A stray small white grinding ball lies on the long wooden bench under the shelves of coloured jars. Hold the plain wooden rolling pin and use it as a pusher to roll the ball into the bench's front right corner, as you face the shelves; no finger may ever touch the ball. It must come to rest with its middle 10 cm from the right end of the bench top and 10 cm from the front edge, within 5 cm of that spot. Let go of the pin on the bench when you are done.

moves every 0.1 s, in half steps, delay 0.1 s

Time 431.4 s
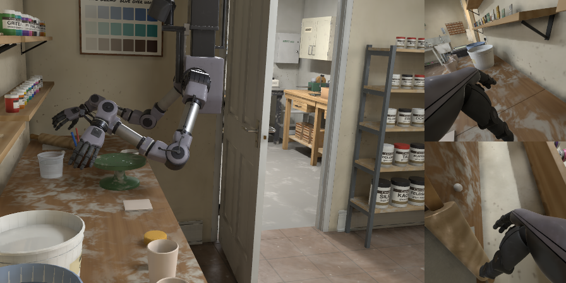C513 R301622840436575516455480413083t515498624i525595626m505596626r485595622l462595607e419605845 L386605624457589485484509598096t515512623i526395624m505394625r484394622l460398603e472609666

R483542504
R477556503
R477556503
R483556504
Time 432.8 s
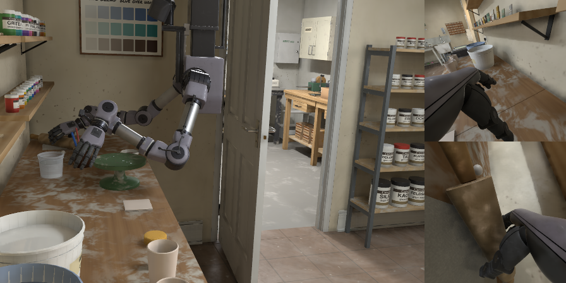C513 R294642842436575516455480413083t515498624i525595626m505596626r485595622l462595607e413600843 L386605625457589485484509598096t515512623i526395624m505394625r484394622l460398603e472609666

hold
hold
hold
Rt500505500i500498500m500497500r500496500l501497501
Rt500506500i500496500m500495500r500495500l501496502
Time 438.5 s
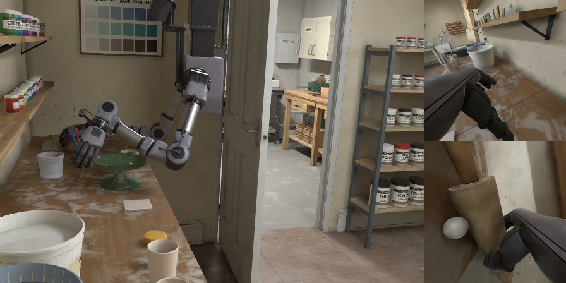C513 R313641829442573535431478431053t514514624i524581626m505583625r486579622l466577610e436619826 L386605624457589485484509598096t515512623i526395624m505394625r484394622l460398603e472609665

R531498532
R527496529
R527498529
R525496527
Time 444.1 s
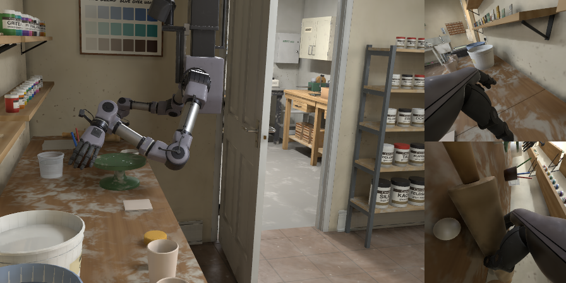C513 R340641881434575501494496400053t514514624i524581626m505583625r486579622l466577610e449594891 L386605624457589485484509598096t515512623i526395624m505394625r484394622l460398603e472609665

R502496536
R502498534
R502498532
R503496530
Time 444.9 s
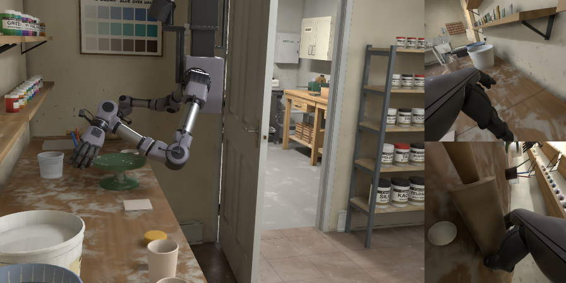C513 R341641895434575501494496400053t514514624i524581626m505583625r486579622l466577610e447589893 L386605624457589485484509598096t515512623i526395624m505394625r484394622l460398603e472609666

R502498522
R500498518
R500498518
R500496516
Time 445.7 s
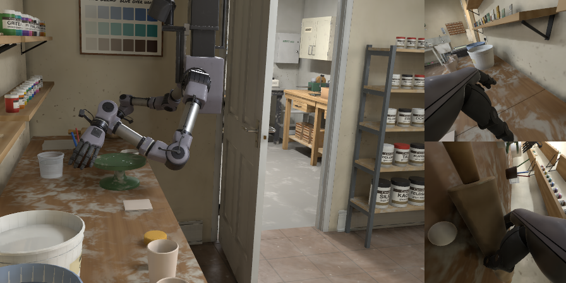C513 R342641903434575501494496400053t514514624i524581626m505583625r486579622l466577610e443587894 L386605624457589485484509598096t515512623i526395624m505394625r484394622l460398603e472609666

R500498502
Rt504540488
hold
hold
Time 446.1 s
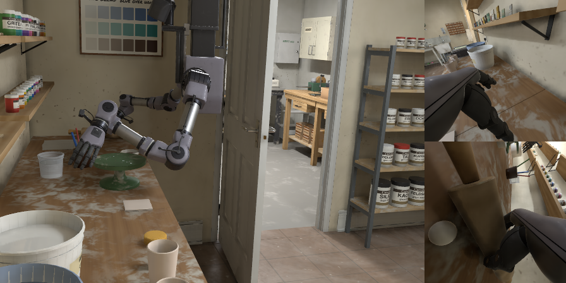C513 R342641903434575501494496400053t515514624i524581626m505583625r486579622l466577610e443587893 L386605624457589485484509598096t515512623i526395624m505394625r484394622l460398603e472609666

hold
R500496484
R500498468
R500502466
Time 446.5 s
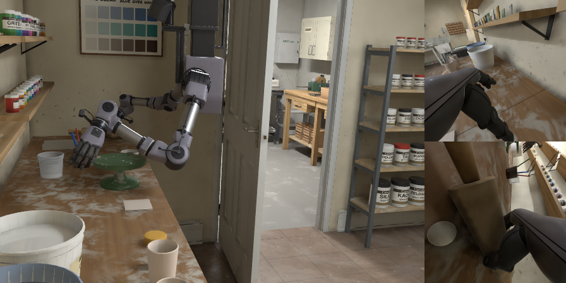C513 R341641902434575501494496400053t515514625i524581626m505583625r486579622l466577610e444587894 L386605625457589485484509598096t515512623i526395624m505394625r484394622l460398603e471609666

R499504474
R498500486
hold
hold
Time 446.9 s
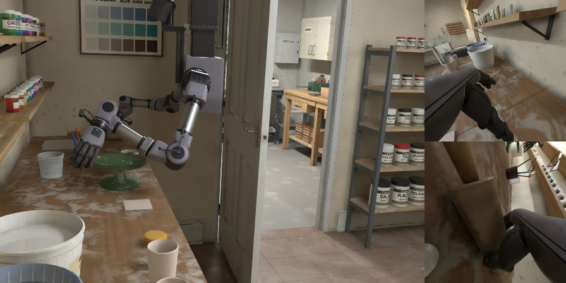C513 R341642896434575501494496400053t515514625i524581626m505583625r486579622l466577610e446589893 L386605624457589485484509598096t515512623i526395624m505394625r484394622l460398603e471609666

R500500502500500498500t502531493i499483498m500490498r500496500
Rt500511499i500494500m500496500r500499500
Rt500499500i500501500m500501500r500501500
Rl500501500
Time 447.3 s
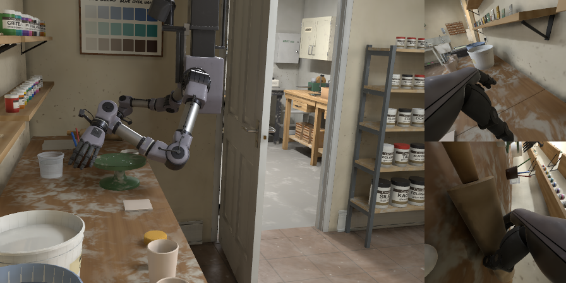C513 R341642896434575501494496400055t515513625i524582626m505584625r486580622l466577610e446589893 L386605624457589485484509598096t515512623i526395624m505394625r484394622l460398603e472609666

Rm500501500r500501500l500502500
Rt500500499i500501500r500501500
Rt500498500i500502500m500503500r500503500l499503500
Rt500493500i501507500m500506500r499506500l499505500
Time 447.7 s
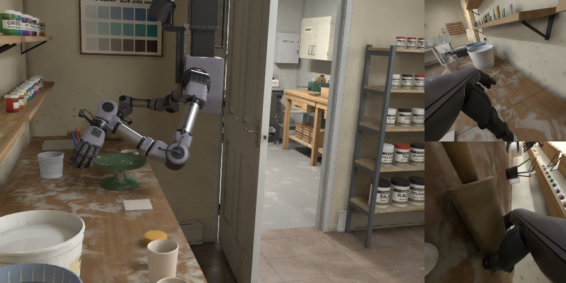C513 R341642897434575501494496400058t516511624i524584626m505585625r486581622l465578610e446589893 L386606625457589485484509598096t515512623i526395624m505394625r484394622l460398603e472609666

Rt500489500i501509500m500509500r499509500l498509500
Rt499487499i501510500m500510500r499510500l498509499
Rt500494500i501505500m500506500l499506499
Rt500499500i500501500m500502500l499504498
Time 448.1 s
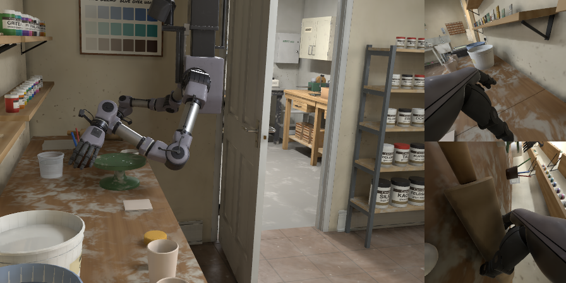C513 R341642897434575501494496400082t515498624i525594626m505596625r485592622l463589609e446589893 L386605624457589485484509598096t515512623i526395624m505394625r484394622l460398603e472609666

R500498500t500503501m500499500
R500484500t500502500i500498500m500498500
R500466500m500497500l500499501
R500448500
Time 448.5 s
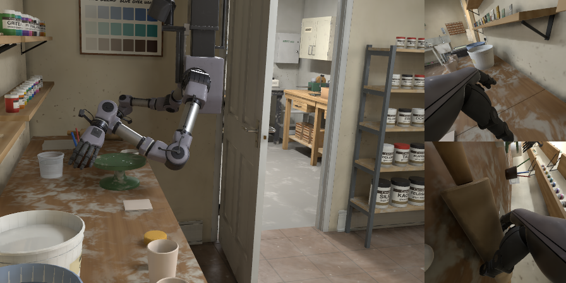C513 R341640897434575501494496400079t515500624i525593626m505595625r485594622l462592607e446589894 L386605624457589485484509598096t515512623i526395624m505394625r484394622l460398603e472609666

R502434500502500500500l500499501
R506422501504500500500l500501499
R512420499508500501500
R516422498512500499500
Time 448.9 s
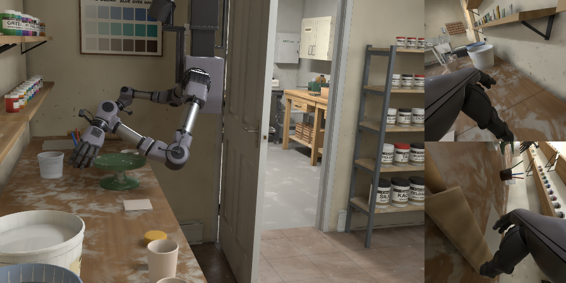C513 R342625897434575503493499400078t515500624i525593626m505594625r485594622l463590609e450581900 L386605624457589485484509598096t515512623i526395624m505394625r484394622l460398603e472609665

R519426496512500499500
R515442496510498499500
R510460497508498499500
R504480498
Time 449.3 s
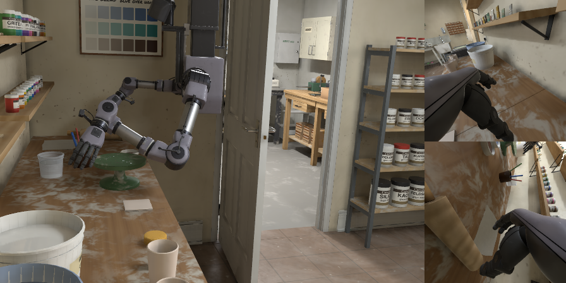C513 R346611896435575510494508400078t515500624i525593626m505594625r485594622l463589609e456565908 L386606625457589485484509598096t515512623i526395624m505394625r484394622l460398603e472609665

R502492500
R500498500
hold
hold
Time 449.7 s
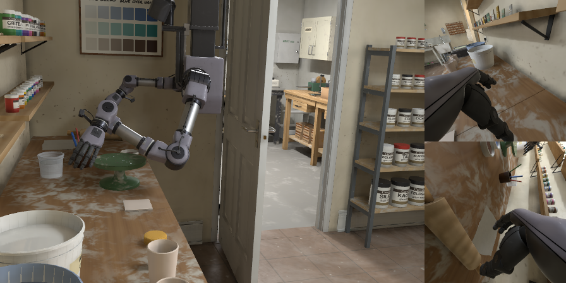C513 R346609896435575510494509401078t515500624i525593626m505594625r485594622l463589609e456561909 L386605625457589485484509598096t515512623i526395624m505394625r484394622l460398603e472609665

hold
hold
hold
hold
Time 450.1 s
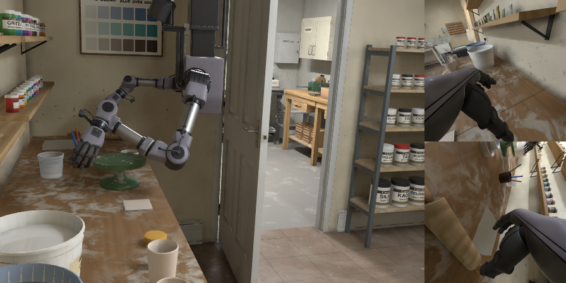C513 R346609896435575510494509401078t515500624i525593626m505594625r485594622l463589609e456561909 L386605625457589485484509598096t515512623i526395624m505394625r484394622l460398603e471609666

hold
hold
hold
hold
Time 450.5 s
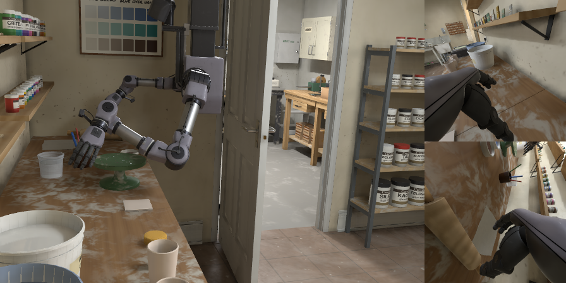C513 R346609896435575510494509401078t515500624i525593626m505594625r485594622l463589609e456561909 L386605625457589485484509598096t515512623i526395624m505394625r484394622l460398603e471609666

done
